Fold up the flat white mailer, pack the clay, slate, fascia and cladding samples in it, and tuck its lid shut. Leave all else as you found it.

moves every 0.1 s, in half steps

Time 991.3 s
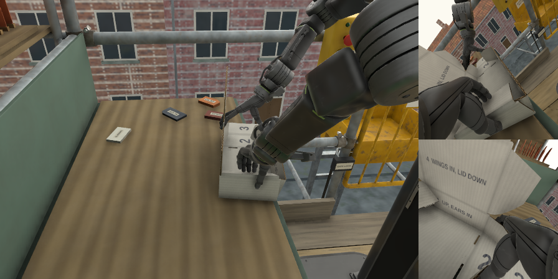C533 R532621444498593463400500505081t513469589i517609590m503611591r489611588l474604571e599543509 L533618388491600501512502401044t512491605i518435605m504433605r489436602l477438592e553518319

hold
R502498498i501500500
hold
R500496498504502500500t499500500i500501500m500495504r500496504l501497504 L502500498
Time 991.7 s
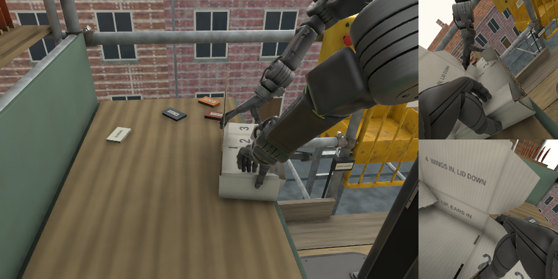C533 R532621444498593462400500506081t514469589i518609590m503611591r489611588l474604571e599543509 L533618388491600501512502401044t512491605i518435605m504433605r489436602l477438592e553518319

R502494496510504500500r500495504 L502496498
R500490494516508499500t499502502i500499501m500499500r500495504 L502494498
R498488494520508499500t500507505i500496503m500500499 L502494498
R496490494518506499500t501513509i500492505m500498500
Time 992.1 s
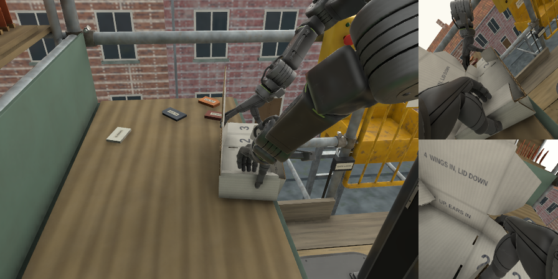C533 R531620444497595469400500510081t511471591i518609590m503608593r489606592l475601574e598544508 L533617388491600501512502401045t512491605i518435605m504433605r489436602l477438592e553517319

R498492494512504498500t501514509i499492505m500496501r500499501l500499501
R500496496t501512507i500493504m500496502r500498501
Rt501510505i500494503m500497502r500497502l501498502
Rt501508504i500495503m500498502l501498502
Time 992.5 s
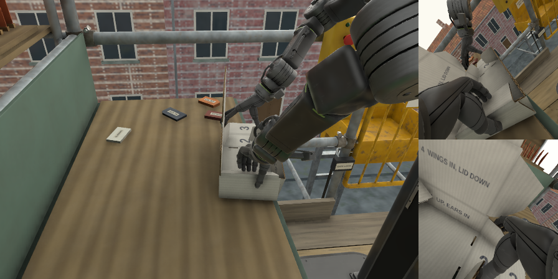C533 R531619443497597474401500511081t511485600i517602595m503603595r489603594l476600576e597545507 L533617388491600501512502401045t512491605i518435605m504433605r489436602l477438592e553517319

Rm500498502r500497502l501498502
Rt502502501r500497502l500497502
Rt502497499i501498502r500497502l500497503
Rt502494497i501499501m500499501r500497502l500497503
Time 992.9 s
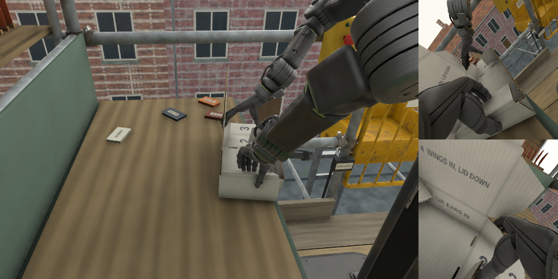C533 R531619443497597474401500511081t511488601i517601596m503601597r489600596l476597579e597545507 L533617388491600501512502401045t512491605i518435605m504433605r489436602l477438592e553517319

Rt501494497r500497502
Rt501495497m500500501l500498502
Ri501499501m500500501r500498501 Le500498502
Rt502497499r500499501 Le500500502
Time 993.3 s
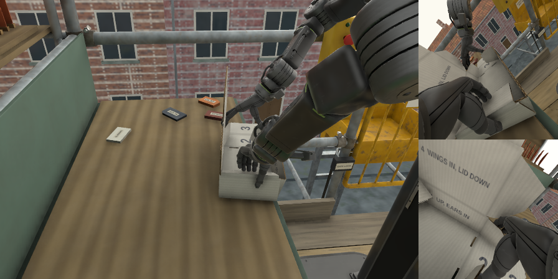C533 R531619443497597474401500511081t511482598i517601596m503601598r490597598l476594581e597545507 L533617388491600501512502401045t512491605i518435605m504433605r489436602l477438592e553517319

Ri501500501 Le500502502
Rt502498499e498502498 Le507526476
L502498500e516550459
Rt501498499 Le526572441
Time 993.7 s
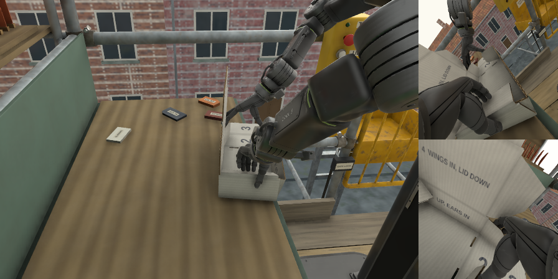C533 R531619443497597474401500511081t511480597i517602596m503601598r490596599l476594581e597545507 L532617388491600501513502401045t512491605i518435605m504433605r489436602l477438592e554520316

Re494496500 Le537586437
Le544596442
Le552602450
L502502496498502500500r500501500e543584468
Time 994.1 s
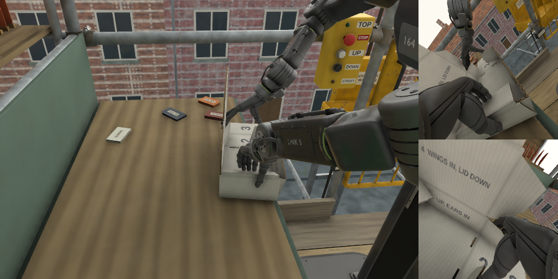C533 R531619443497597474401500511081t511479597i517602597m503601598r490596599l476594581e597545507 L533617388491600501512502401045t512492605i518435605m504433605r489436602l477438592e561535306

L502506494494506500500e524550489
Ri500499500 L502510494492508500500
L502512496492510500500
Rt502500500 L504514496490508500500
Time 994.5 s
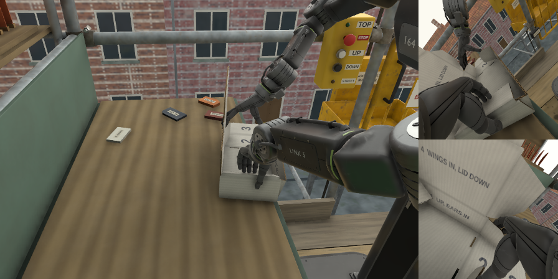C533 R531619443497597474401500511081t511478597i518601597m503601598r490596599l476594581e596545507 L533618387492600498509499400044t512490605i518435605m504433605r489436602l477438592e564541305

L504516498490506502500
L502518498488504504500
R502498498 L502520498488502504500
L502522496488500504500
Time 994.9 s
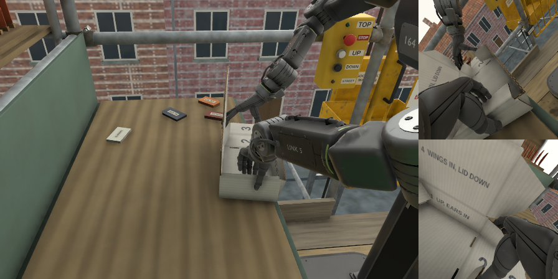C533 R531619443497597474401500511081t511478597i518602596m503601598r490596599l476594581e596545507 L533619388490599493505493400044t512490605i518435605m503433604r489436602l477438592e563541307

hold
L502518494
hold
L500500498500500500500
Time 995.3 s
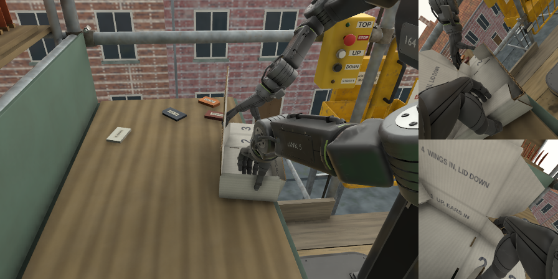C533 R531619443497597474401500511081t511478597i518602596m503601598r490596599l476594581e596545507 L533620388488599490505491401046t512492605i518434605m503433604r489436602l477438592e563541308

hold
hold
hold
hold
hold
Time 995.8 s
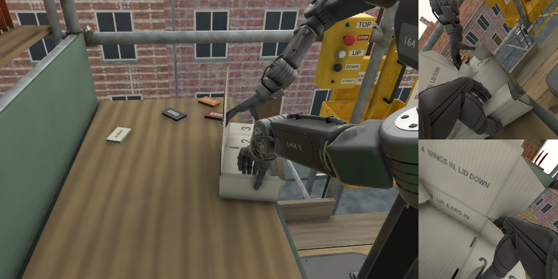C533 R531619443497597474401500511081t511478597i517602596m503601598r490596599l476594581e596545507 L533620388488599491505492400046t512492605i518434605m504433605r489436602l477438592e563541307

R502496498502502494500t501499499i501500500m500501499r500501499 L500504498
R506494496502506488500t502496498i500503498m500504497r500506496l500504497 L500506498
R510492494503508480500t501493495i500507495m500508494r500510493l499507493
R514490493503510478500t501492493i500507494m500508494r500512491l498510490
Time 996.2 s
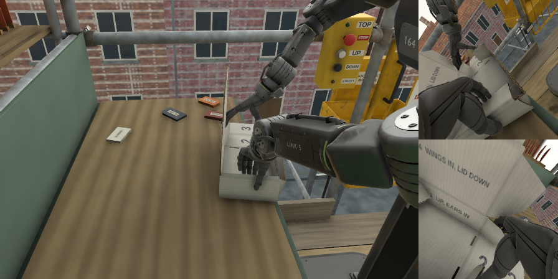C533 R532619443502597475401505514081t511475594i518605594m503605595r490602595l476597579e595545507 L533620388488599491505491400046t512492605i518434605m504433604r489436602l477438592e563541308

R518490491503512478500t502494494i500506495r500509493
R520488489503514480500t502496495i500504496
R524492489503518484500m500501499r500502498l499503496
R526494489504520492500t500499500
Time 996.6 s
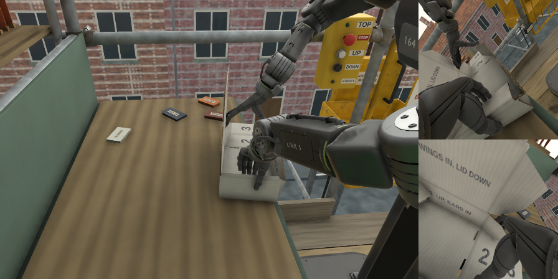C533 R535617442511596476404516521081t513469588i518612587m503611591r489611588l474604571e594545506 L533620388488599491505492400046t512492605i518434605m504433604r489436602l477438592e563541308

R528498489506522498500t500500501i500499501
R528502489508518502500i500498502l500501499
R522504491506512504500i500497503 L502502496
R514504493506506508500i499496504 L500498496
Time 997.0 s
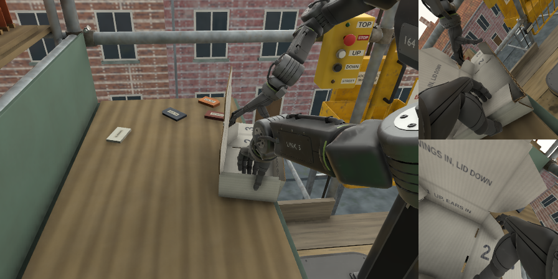C533 R539617441509597478406516532081t513469589i518614587m503611590r489611588l474605570e594548505 L533620388488599491505491400046t511492605i518434605m504432605r489436602l477438592e563541308

R508508494506502512500i499495504 L500496496
R504510496505502514500i499495504 L500494498
R502510498505500516500i500494504 L502494498
R502510498505500514500
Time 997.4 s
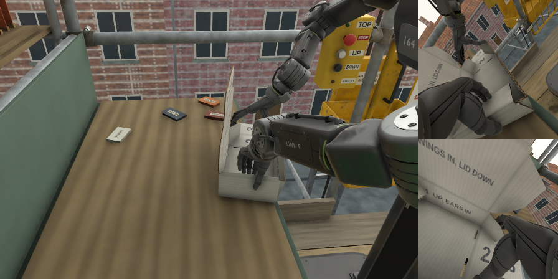C533 R539618440502598481406509534081t513469589i517612588m503611590r489611588l474605569e596550504 L533619388489599491505491400046t511492605i518434605m504432605r489435603l477438592e563541307

R504508498506498512500
R504508498504500508500t499500500i501495503
hold
R502504498t498501500i501496503
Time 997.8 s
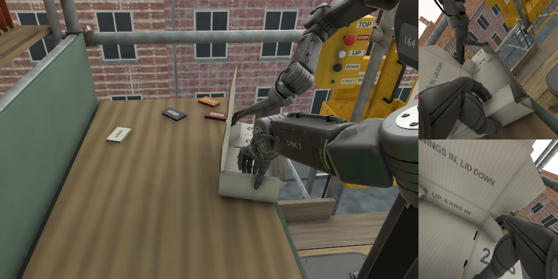C533 R539619440495598483406501534081t514468589i517610589m503611590r489611588l474605569e597552504 L533619388488599491505491400046t511492605i518434605m504432605r489435602l477438592e563540307

L500504498498502500500
L502508496498506500500
Rt498501501 L502510494496508500500
Ri501497503 L504514494494508500500
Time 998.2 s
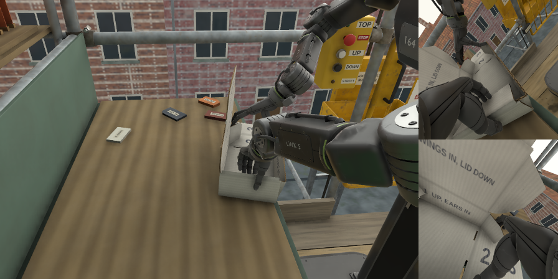C533 R539619440496598483406502535081t514468588i517609590m503611590r489611588l474605569e597552504 L533619388488599491502491400045t512491605i518435605m503432605r489436602l477438592e562540308

L504516494494508500500
L504518494494508500500
Rt497501501 L504516492
Ri501497502 L504514492496504498500
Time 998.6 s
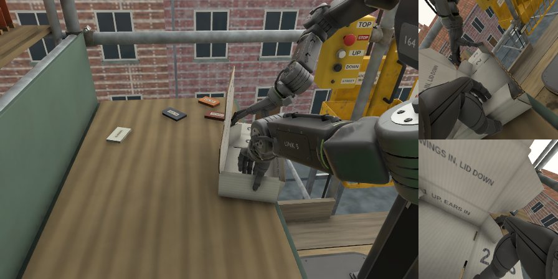C533 R539619440496598483406502535081t514468588i518610590m503611590r489611588l474605569e596552504 L533620387487599489498489401045t512491605i517434605m503432605r489436602l477438592e562540309

hold
Rt496501502
hold
Ri501498501
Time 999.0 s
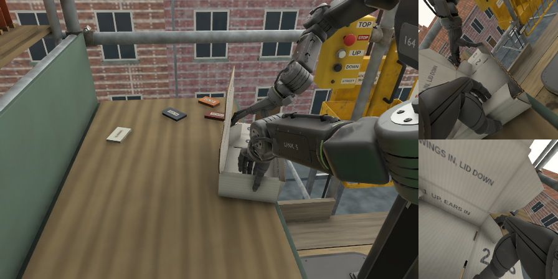C533 R539619440496598483406503535081t514468589i518609590m503611590r489611588l474605569e596552504 L533620387487599489497489401045t512491605i517434605m503432604r489436602l477438592e562540309

R502502498502498498500 L504514494
R498494500500498490500t495502501 L506514496
R494488500499498480500 L506516498
R492482500495498472500 L506516500
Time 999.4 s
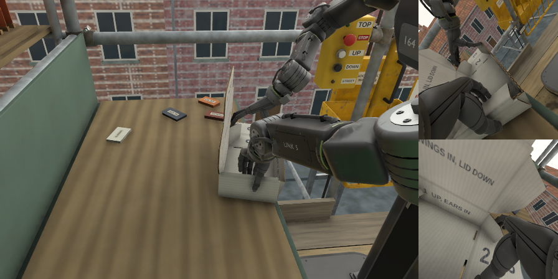C533 R539618440502598483407508535081t510470590i518609590m503611590r489611588l474605569e595551504 L533621388487599489497489401046t511491605i517434605m503432604r489436602l477438592e562541309

R494480500495498474500t501500499i500499501 L506516502
Rt503499499 L506516502
R500492498t503499499 L506516500
Rt502499500
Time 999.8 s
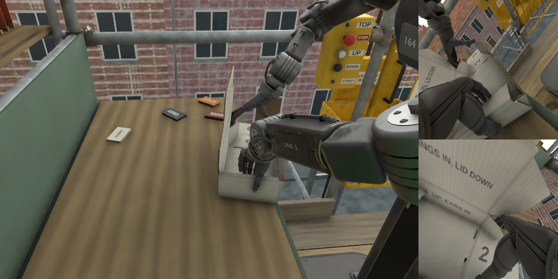C533 R538616440513597481408519534081t511469589i518610590m503611590r489611588l474605569e593549504 L533621388488599489497489401048t511494604i517434605m503432604r489436602l477438592e562541310

Ri501499501
hold
L504514498
hold
Lt503490500i500502500
L504514496t502485499i500505500m500504500r500501500
L504512494
L504512492r500502500
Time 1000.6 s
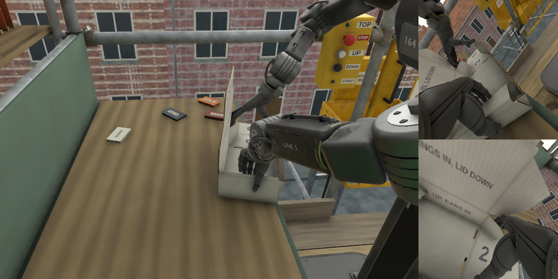C533 R538616440513597481408519534081t512469589i518610590m503611590r489611588l474605569e593549504 L533621388488599489497489401047t511493604i517434605m503432604r489436602l477438592e562541310

L504512492
L502510490t502487500
L502510490
L502510490
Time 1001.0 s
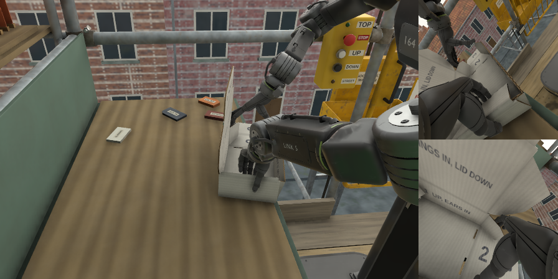C533 R538616441513597481408519534081t512469589i518610590m503611590r489611588l474605569e593549504 L533621388488599489497489401047t511492604i517434605m503432605r489435603l477438592e562541309

hold
Ri500499500
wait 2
Rt500505505m500494505r500495505l502495506 L504512496
Rt500510508i500500501m500489509r500489509l502491510 L504512498
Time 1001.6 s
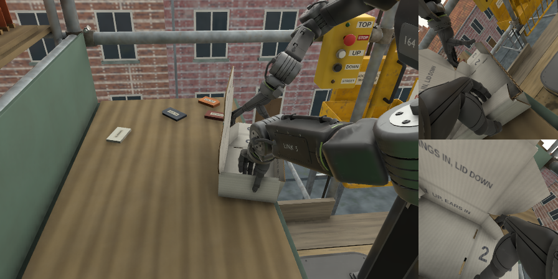C533 R538616441513597481408519534081t512469589i518610589m503611591r489611588l474605570e593549504 L533621388488599489497489401047t511491604i517433605m503431605r489435603l477438592e562541309

Rt500511508m500488509r500488509l502490510 L504514502
R502498500t500508505m500502498r500494504l501495504 L504514504
R501490516496496504500r500495503l500496503
R503480532492490508500t500503502
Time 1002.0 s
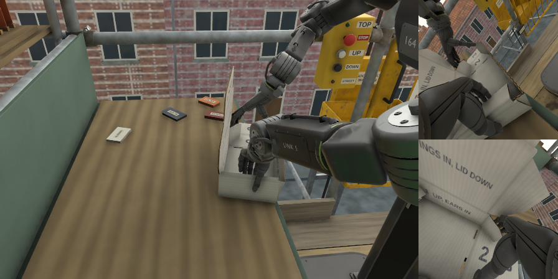C533 R538616441513597480407519533081t512481598i518610590m503606595r489600597l476595580e593548505 L533621388488599489497489401047t511493604i517434605m503432605r489436602l477438592e562541310

R514466543494484512500t500500501i500497502m500497502r500501499l500503498
R528456539500476512500t500498498i500494503m500493504r500502499l500503498
R541448518510468510500t500499498i500494504m500493504r500501499l500501499
R550448492518458511500t500503500i500494504m500494503r500498501l500498502
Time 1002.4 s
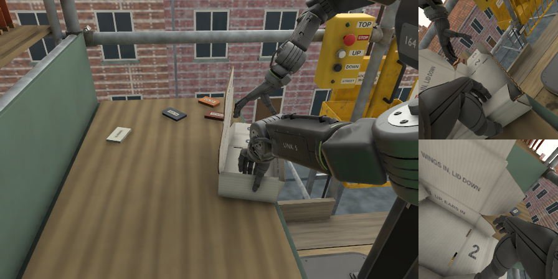C533 R542609447509598481403513521081t512481598i518605593m503602597r489600597l476597579e598536511 L533621388488599489497489401047t511494604i517435605m503433605r489436602l477438592e562541310

R546458452522452511500t500500501i500498503m500498503r500496502l500497503
R537472419522450511500t500501502i500494505m500497503r500497502
R528482403520452509500i500496503m500497503e469570465
R522488409518458509500t500502500i500493504m500496502e466570461
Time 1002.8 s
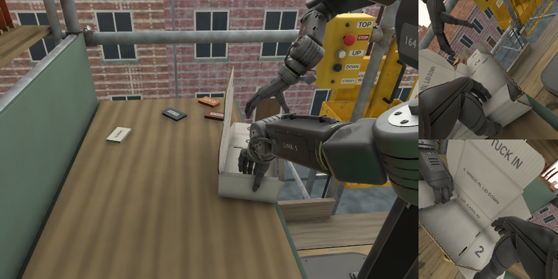C533 R548604437506600495400506495081t512482600i518599598m503598601r490596599l476594582e596540510 L533621388488599489497489401047t511494604i517435605m503433605r489436602l477438592e562541310

R515492437512472506500t500504501i500496502m500498501
Rt500499499i500498501
R504498488t500501500i500499500m500499500
R502500498500498500500t500508503i500495502m500496501
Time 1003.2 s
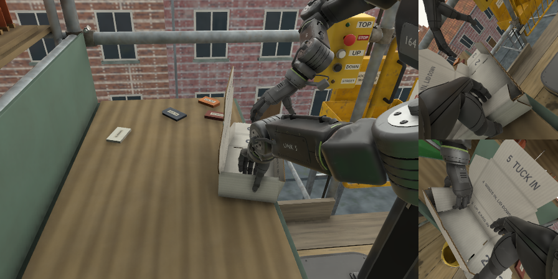C533 R550603429503600501401503483081t512484600i518595600m503596601r490596599l476594582e593546506 L533621388488599489497489401047t511494604i517435605m503433605r489436602l477438592e562541310

Rt500501500i500501500m500500501
Rt500505502i500498501m500499501
hold
Ri500497502
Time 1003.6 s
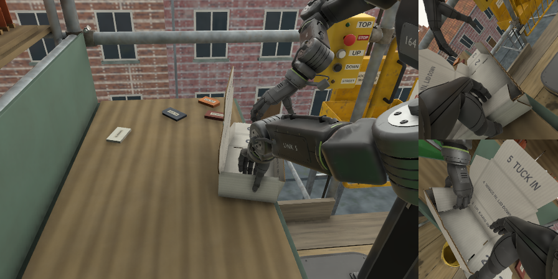C533 R550603429503600501402503483081t512489602i518594601m503595603r490596599l476594582e593546506 L533621388488599489497489401047t511494604i517435605m503433605r489436602l477438592e562541310

Rt501502501i500496502m500497501r500498501l500499501
Rt500499501i500495503m500496502r500496502l500497502
Ri500495502m500496502r500495503l500495503
Ri500498501r500496502l500496503
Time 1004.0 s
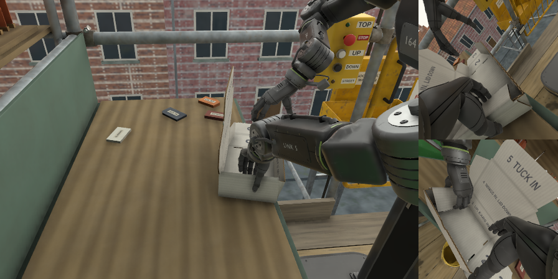C533 R550603430503600501402503483081t512489603i518588604m503591604r490593601l476590584e593546506 L533621388488599489497489401047t511494604i517435605m503433605r489436602l477438592e562541310

Ri500501500m500499501l500497502
hold
Rl500499500
hold
R503502484500496500500l501499500
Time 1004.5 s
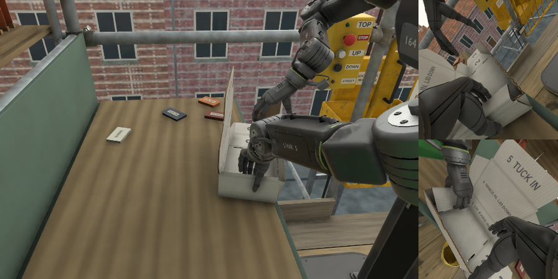C533 R550603430503600501402503483081t512490603i518589604m503590605r490591602l476587586e593546506 L533621388488599489497489401047t511494604i517435605m503433605r489436602l477438592e562541310

R506510454500492502500l501499501
R507524428500486504500
R507542416498484506500
R507564430498486506500l500501499
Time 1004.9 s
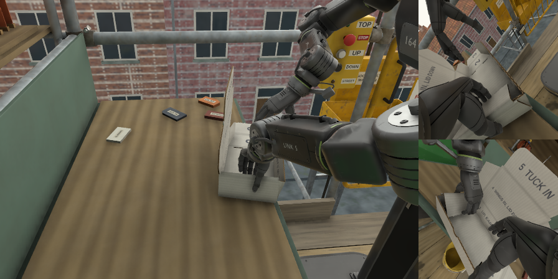C533 R551606420502600501403502477081t512490603i518589604m503590605r490591602l477586586e591555499 L533621388488599489497489401047t511494604i517435605m503433605r489436602l477438592e562541310

R504584456
R501594480
R498592494e509528478
R498576500
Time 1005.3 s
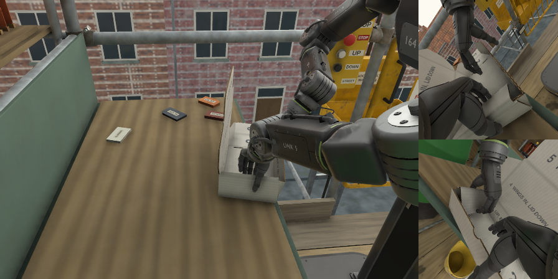C533 R551620415500600500404500473081t512489603i518589604m503590605r490591602l477588585e593563494 L533621388488599489497489401047t511494604i517435605m503433605r489436602l477438592e562541310

R498556502
R500538502500500500500
R500530502 Lt501486499
R496522502
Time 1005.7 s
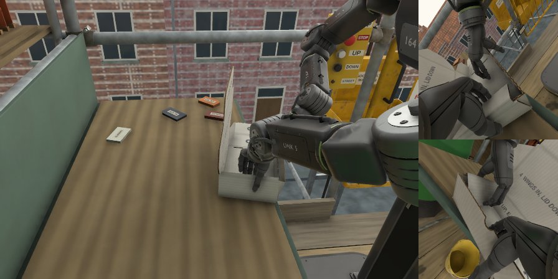C533 R551629415500600500404500473081t512489603i518589604m503590605r490591602l477588585e593565492 L533621388488599489497489401047t511493604i517435605m503433605r489436602l477438592e562541310

R490516502
R486512503
R482510505
R480510505m500503501
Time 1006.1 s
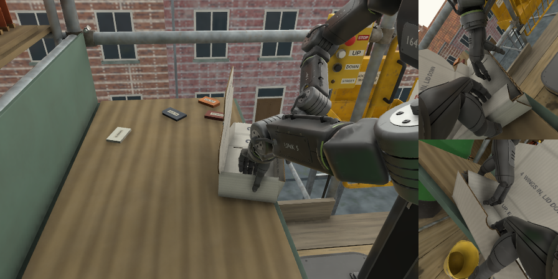C533 R550629415498600500404498473081t513489603i518589604m504587605r490591602l477588585e593565492 L533622388487599489497489401047t510493604i517435605m503433605r489436602l477438592e562542310

hold
Rt500502501m499505501
Rm499505500
Rt500503501m499504500 L504512500t503485499i501506499m501504500r501502499
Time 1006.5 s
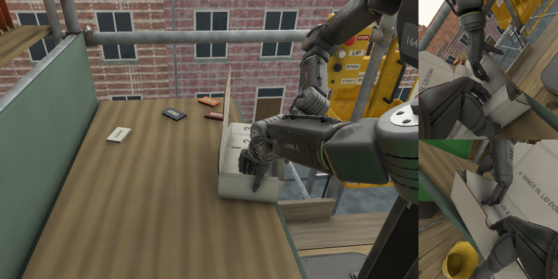C533 R549629415497600499404497473081t513487602i518589604m504590605r490591602l477588585e593565492 L533622388487599489497488401047t509493604i517435605m503433605r489437602l477438592e562542310

Rt500504501 Lt503483499i501507499
Rt500504501
Rm499501500 Lt504481498i501508499m500505499r500501500
Rt500503501 Lt504480498
Rt500503501m499500500 L504510500500500498500t503484499i500507499m500504499
